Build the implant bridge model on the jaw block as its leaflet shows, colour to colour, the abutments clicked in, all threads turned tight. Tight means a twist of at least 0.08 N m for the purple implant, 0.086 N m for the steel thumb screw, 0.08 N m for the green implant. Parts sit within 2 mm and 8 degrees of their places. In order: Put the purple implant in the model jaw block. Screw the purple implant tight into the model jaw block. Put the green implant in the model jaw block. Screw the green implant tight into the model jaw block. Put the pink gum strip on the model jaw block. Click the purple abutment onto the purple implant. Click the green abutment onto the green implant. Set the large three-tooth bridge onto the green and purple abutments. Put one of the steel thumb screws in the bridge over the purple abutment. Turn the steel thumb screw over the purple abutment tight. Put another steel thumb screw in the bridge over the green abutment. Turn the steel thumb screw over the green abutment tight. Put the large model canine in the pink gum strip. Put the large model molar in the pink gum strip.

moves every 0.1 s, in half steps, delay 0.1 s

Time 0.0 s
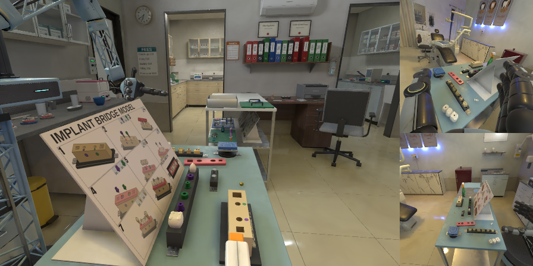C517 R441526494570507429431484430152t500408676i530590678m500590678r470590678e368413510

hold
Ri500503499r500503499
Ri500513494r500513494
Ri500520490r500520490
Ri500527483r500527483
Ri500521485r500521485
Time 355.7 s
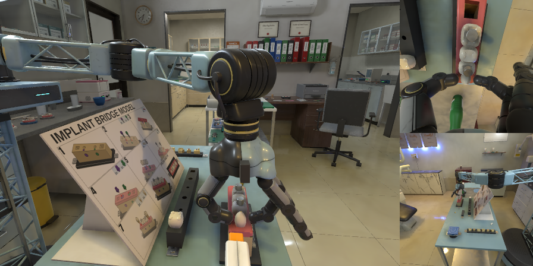C517 R520573338504600500599496491030t500472657i530611668m500525659r470612667e445495429

R500466500i500510492r500510492
R500472500t500501500i500507494r500505495
Rr500505495
hold
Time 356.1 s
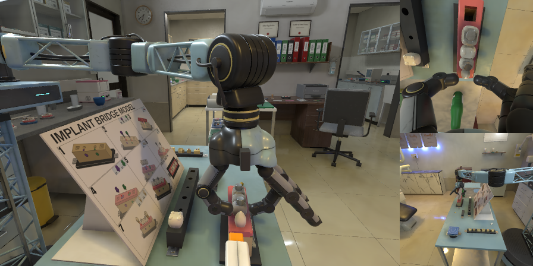C517 R520568338505600500599495491029t500473658i530623658m500525660r470621660e445492429

hold
hold
Rt500493508i500496504m500508507
Rt500476518i500485512m500528518
Rt500452519i500475517m500550518
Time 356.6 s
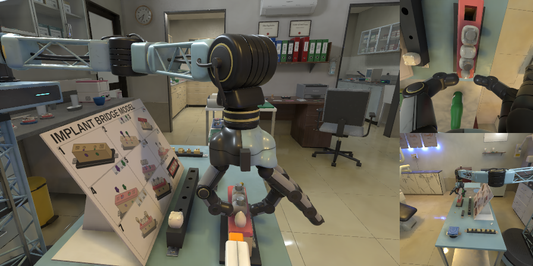C517 R520568338504600500599496491032t500471660i530624658m500527662r470624657e445492429

Rt500448511i500473516m500554509
Rt500462502i500480510
hold
Rt500490497m500504499
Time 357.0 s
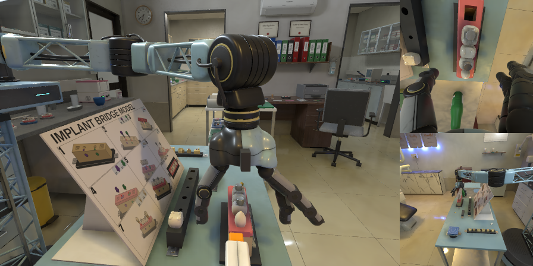C517 R520568338504600500599496491146t500418679i530595676m500586679r470624657e445492429

Rt500494498
R500498500t500498498i500498500m500499499
R500496500t500504499i500494500m500495499
R500492500t500508500i500492500m500492500
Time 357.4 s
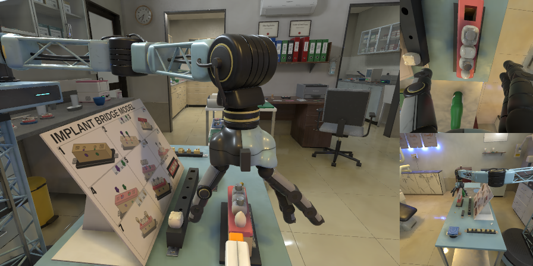C517 R520568338504600500599496491152t500409676i530590678m500589679r470624657e445492429

R498486501t500509500i500491500m500491500
R498482501t500510500i500490500m500491500
R497480500500502500500t500509500i500490500m500490500e500494503
R497476500t500507499i500490499m500490499e500494503
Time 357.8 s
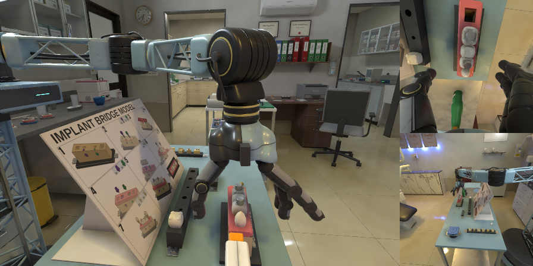C517 R520566338505600500599495491135t500420677i530578679m500578678r470624657e445490430

R493464501502502499500t500506499i500490499m500490499e498486510
R487452503500502497500t500506500i500490500m500490500
R480448504499504498500t500507500i500490500m500490500
R475448508500504500500t500508499i500489500m500489500
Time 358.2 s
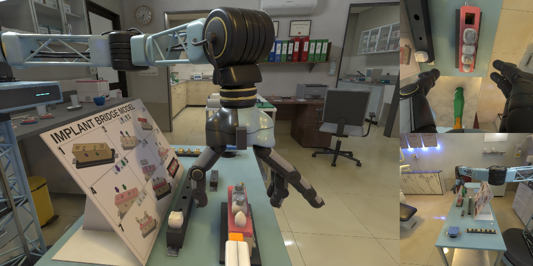C517 R518558338506600500599494489114t500428676i530565678m500565678r470624657e445487432

R461450510500504500500t500509500i500488500m500488500e495474534
R449454512500504500500t500509500i500488500m500488500e491480545
R441468517499504498500t500509500i500489500m500489500e490486550
R435484516500506500500t500509500i500489500m500489500e489490549
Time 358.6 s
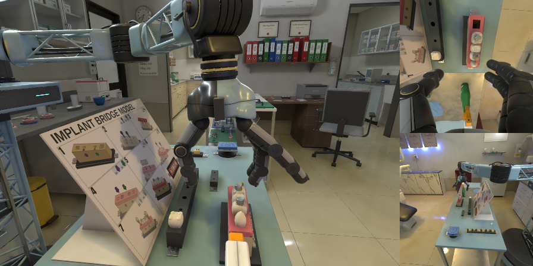C517 R510548341507600499599493486091t500437676i530551678m500551678r470624657e444481439

R429508516500506500500t500510500i500489500m500489500e489508549
R432526516500506500500t500510500i500488500m500488500e489516546
R438546516500506500500t500510500i500490500m500490500e490522540
R446562514500506500500t500511500i500495500m500495500e492532533
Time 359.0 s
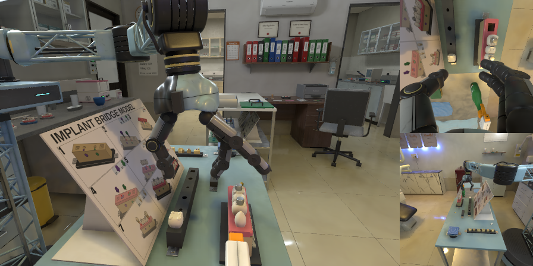C517 R496548344509600498598491482067t500448676i530537678m500537678r470624657e442481451

R461572510500504500500t500511500i500497500m500496500
R475572505500504500500t500512500i500498500m500498500e495540515
R487562503t500501500i500499500m500499500e497534508
R493544501500502500500t500503499i500496499m500496499r500498502e498526501
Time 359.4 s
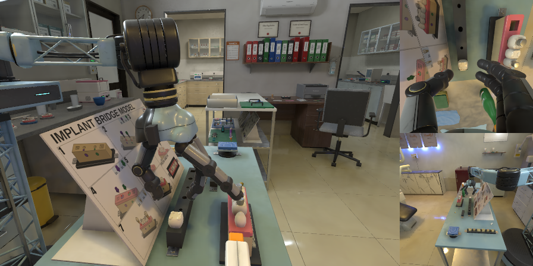C517 R487562347510599498597490479048t500460676i530531678m500531678r470624657e440488456

R498522501i500499500m500500501r500501500
Rt500505500m500500501
hold
Rt500504500i500501500
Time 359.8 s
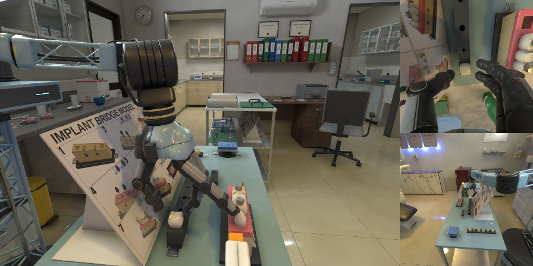C517 R486568347510599498597490478044t500463676i530530678m500530678r470625657e440492457

R499502498t500503500i500498500m500497499r500498502
R502514499i500501500m500500499r500499500
R503528500m500501500
R503534500r500501499
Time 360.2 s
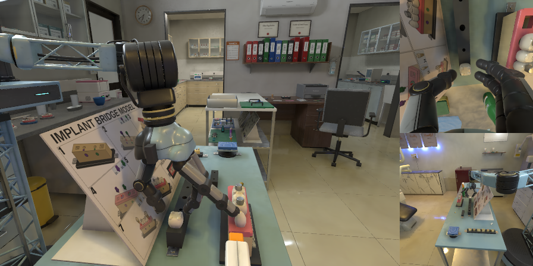C517 R487569347510599498597490478039t500467676i530529678m500529678r470624657e440492456

R500530500r500505496e498520501
R500516500r500505496
Rr500502498
hold
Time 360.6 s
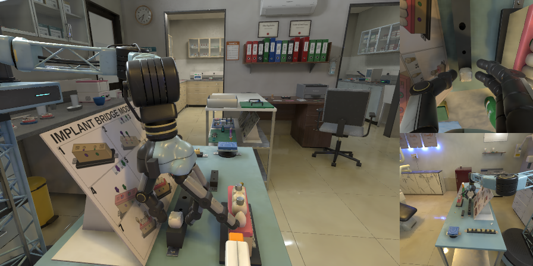C517 R487576347510599498597490478040t500467676i530531678m500530678r470625657e440496456

Rr500501499
Rt500501500i500499500m500498500r500502498
R498502501t500505500i500495500m500495500
Ri500492500m500495500
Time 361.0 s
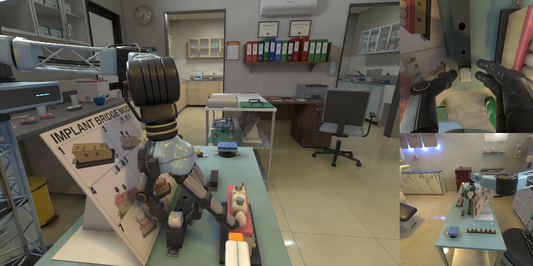C517 R487575347510599498597490478039t500468676i530530678m500529678r470623659e440496456

R500502500t500505500i500495500m500494500
Rt500505500i500495500m500495500
Rt500505500m500496500
Rt500502499i500499499m500498499r500502498
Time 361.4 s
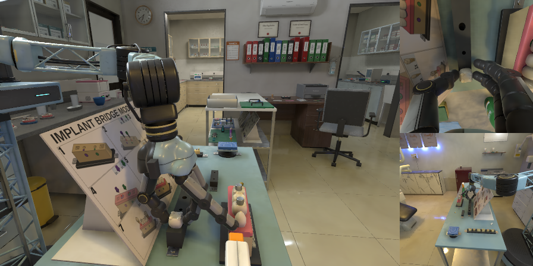C517 R487576347510599498597490478027t500473676i530523678m500524678r470622659e440496456

Rt500507497i500496498m500494497r500499500
Rt500512495i500492497m500490496r500495504
Rt500512496i500492498m500489497r500493505
Rt500512496i500494498m500488496r500494504
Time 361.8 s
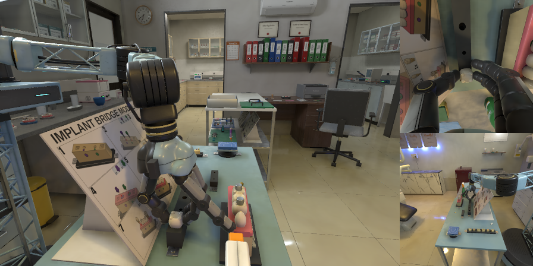C517 R487576347510599498597490478025t500476675i530517676m500523678r470616665e440496456

Rm500487496r500496503
Ri500498500m500486496r500497502
R500498500t500511497
R500482500r500499501
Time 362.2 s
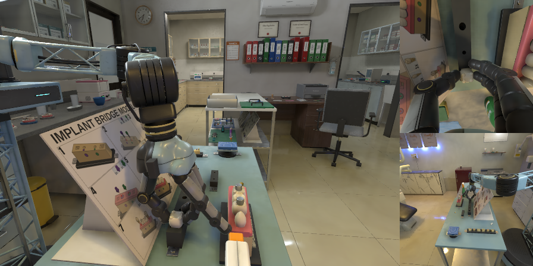C517 R487576347511599498597489478024t500476674i530513675m500524678r470608670e439496457

R502462499m500485495e502482499
R502450499t500509497m500486495e502478499
R500454500t500507498i500501501m500488497e500480503
R500472500t500506498i500502501e500486503
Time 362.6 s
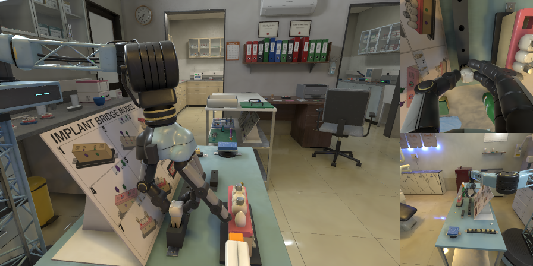C517 R487568347510599498597489478024t500477675i530512675m500524679r470608670e440492457

Ri500502501m500489497e500496500
R499498498t500505499i500503501m500490497
Rt500504499
Rt500503499m500491497
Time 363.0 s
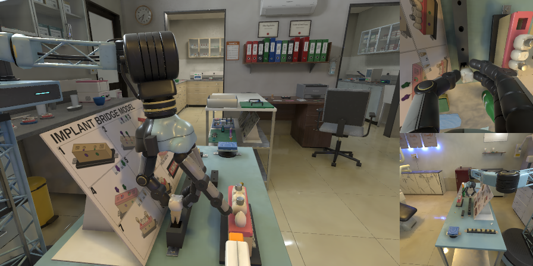C517 R487565347510599498597490478025t500476675i530515676m500524679r470608670e440491457

Ri500502500
R501492502m500490497
R501478502499500498500t500505499i500501500
R505466503t500507498i500499500m500489497
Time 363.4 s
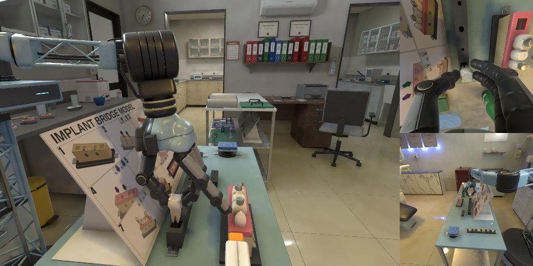C517 R487564347510599498597489478025t500475675i530517676m500524678r470608670e440490457

R511462507497500497500t500508498i500498500
R523456515498500494500e496480517
R536448524496500493500e493482522
R557446536498500491500t500506498m500490497e491478523
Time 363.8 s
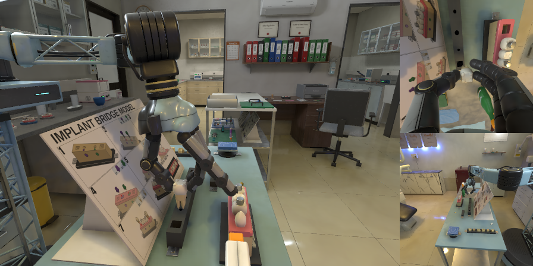C517 R491555349514599496597486478025t500476676i530515676m500524679r470608670e439486459

R576452546499500493500t500505498i500501500m500491497e491474521
R587470552499502496500t500504499i500502501m500492498e495484512
R594488557e497498508
R588512554502500499500t500504499r500501499e500512500
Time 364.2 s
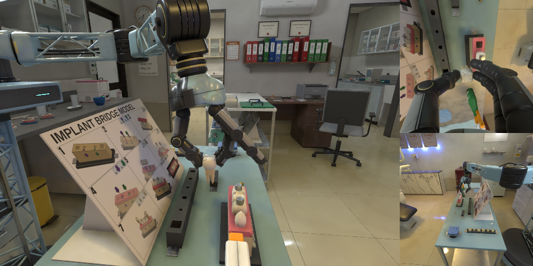C517 R507547359517598495596482477025t500475676i530516677m500524679r470608670e438481463

R576534546501500502500t500504499i500501500e506522492
R554546533503500503500i500501500m500493498e505524488
R528548518t500503499r500499500
R510534505i500501500
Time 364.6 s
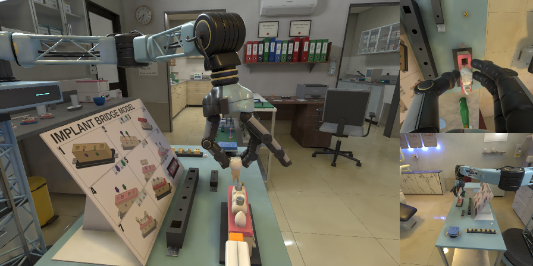C517 R522554368515599496596485477025t500475676i530517677m500523679r470609670e438485461

R502516499r500498501
Rt500504499m500492498r500497502
Rt500505499r500496502
Ri500499500r500496502
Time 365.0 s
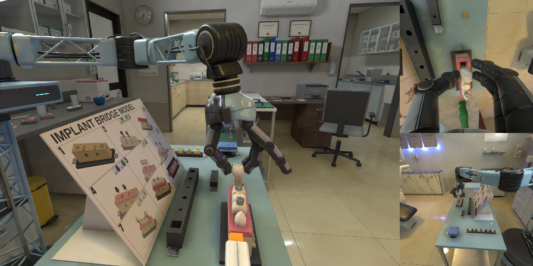C517 R523557368516599496596484477025t500475676i530518677m500523679r470605671e438487461

R500502500r500496502
R500506500500500503500r500495502
R502508499501502504500t500504499i500501500m500493498r500497501
R503510500502502506500m500494498r500501500
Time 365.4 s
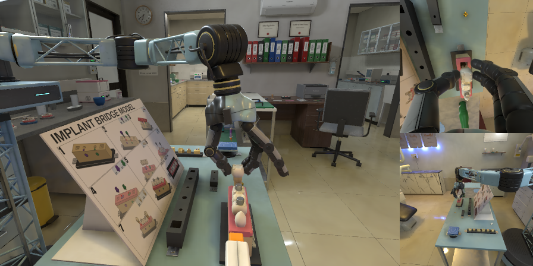C517 R523558368514599496596485477025t500475676i530517677m500523679r470599674e439487460

R503510500t500503499r500505498
R500510500i500501500r500506497
R500510500r500505497
R500510500t500504499
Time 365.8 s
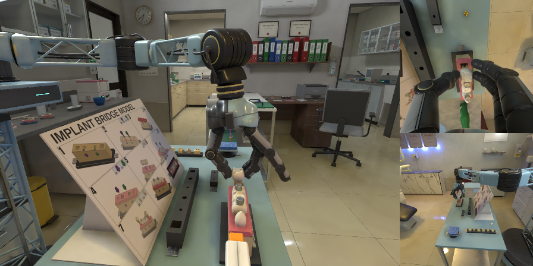C517 R523561368512599497596487476026t500474676i530519677m500523679r470604672e439488458

R500510500i500499500m500493498r500500499e500510500
R500510500t500505499r500497501e498516501
R500510500r500496502e498512501
R500510500t500505498r500496502
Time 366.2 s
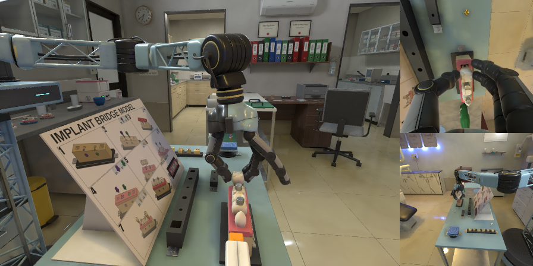C517 R523563368512599497596487476025t500474676i530518677m500523679r470604671e439490458

R498510501m500494498r500498502
R500510500t500504499i500501500r500501500
R500510500r500503499
R500510500t500504499m500493498r500501499
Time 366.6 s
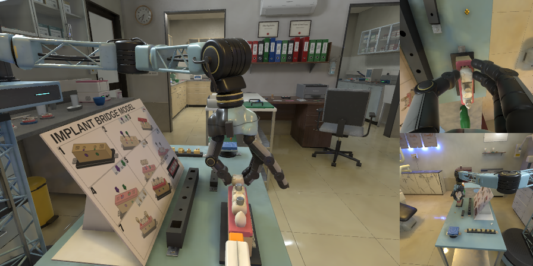C517 R523565368512599497596487476025t500475676i530518677m500523679r470603673e439491458

R500510500i500499500r500499500
R500510500i500499500r500498501
R499510498r500498501
R499510498
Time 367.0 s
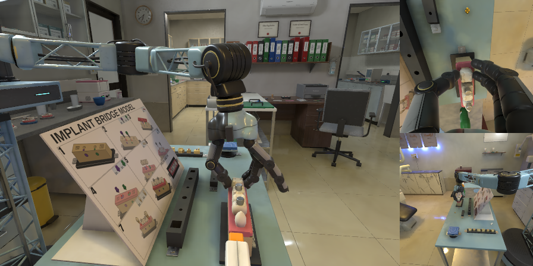C517 R523567368512599497596487476026t500474676i530518677m500523679r470602673e439492458

R500510500
R500510500
R500508500i500501500m500494498r500501499
R500500500r500502499
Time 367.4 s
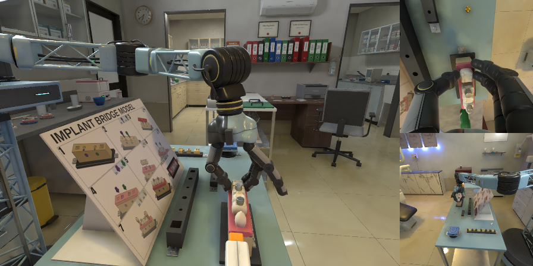C517 R523569368512599497596487476025t500475676i530518677m500523679r470601673e439492458

Rm500493498
hold
hold
hold
hold
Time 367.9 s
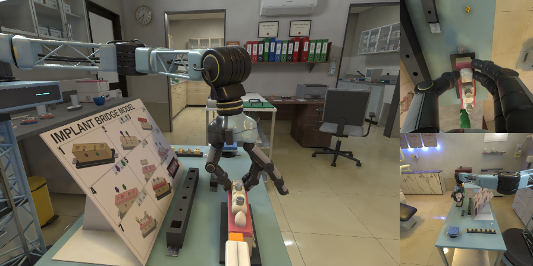C517 R523569368512599497596487476025t500475676i530519677m500524679r470603672e439492458

R500498500t500502499m500495499
Rt500501500m500499500
Rt500499500m500501500
Ri500501500
Rt500499500i500502500m500501500
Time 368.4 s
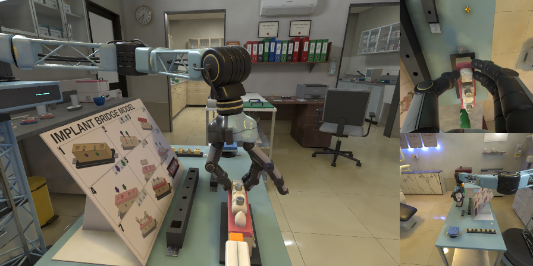C517 R523569368512599497596487476027t500474676i530519677m500525679r470603672e439492458

Rt500499500i500502500m500501500
Rt500496500i500504500m500504500
Rt500494499i500508500m500505499r500509495
Rr500514491
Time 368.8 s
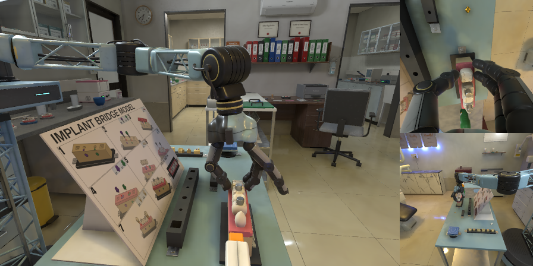C517 R523569368512599497596487476033t500471676i530522677m500527679r470604672e439492458

Rt500498500i500506501r500515489
R500496500r500512491
R500478500r500508494
R500456500r500505496
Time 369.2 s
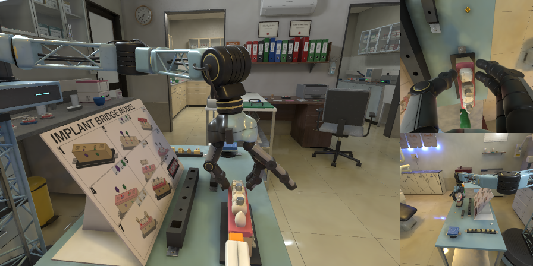C517 R523568368512599497596487476039t500468676i530529678m500530678r470622660e439492458

R502432499499500498500m500499500e501470502
R506418498499500496500e498464507
R514414498497500487500e495458515
R521414497496500480500r500502498e491456521
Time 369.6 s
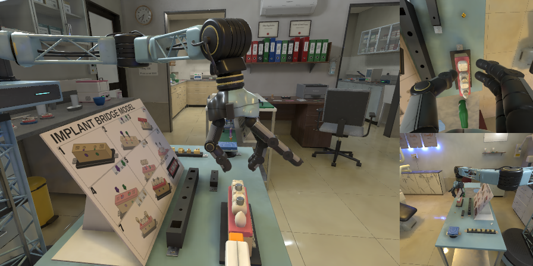C517 R524553368515599496596484476038t500468676i530529678m500530678r470623659e439485459

R523416496496500477500e492460518
R523420496495500478500e490462519
R517432498495500485500e492470515
R507452499498500491500e497478505
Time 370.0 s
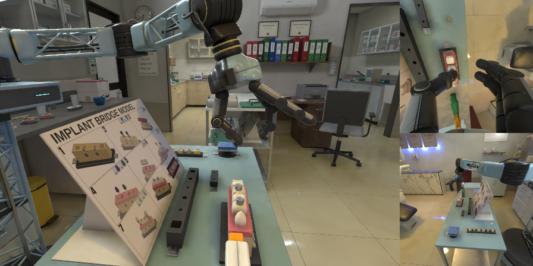C517 R530535368531595493592469477038t500468676i530529678m500529678r470623659e437476463

R503478497e498490501
hold
hold
hold
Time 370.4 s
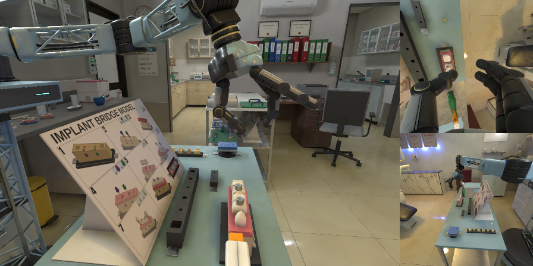C517 R530531367533594492591466477038t500468676i530529678m500529678r470623659e437473464

hold
hold
hold
hold
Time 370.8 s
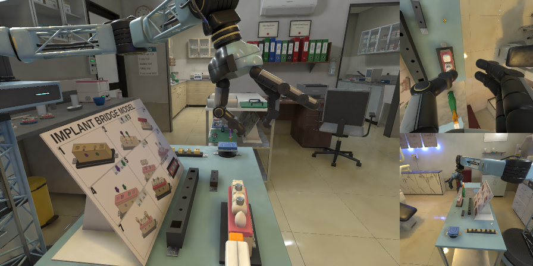C517 R530531367533594492591466477038t500468676i530529678m500529678r470623659e437473464

hold
hold
hold
hold
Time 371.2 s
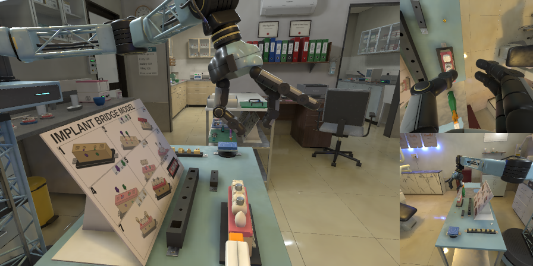C517 R530531367533594492591466477038t500468676i530529678m500529678r470623659e437473464

done
